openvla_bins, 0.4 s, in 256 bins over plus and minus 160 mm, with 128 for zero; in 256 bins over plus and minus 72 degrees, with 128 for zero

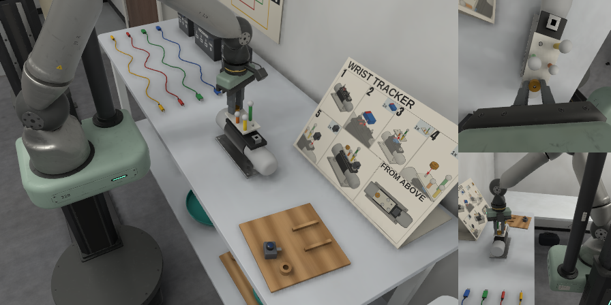R 18 -130 1087, 0 74 68, -65 51 -56, 23. Base. Camera 776, 0 -74 -68

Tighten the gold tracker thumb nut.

129 128 128 128 190 185 0 128 128 128
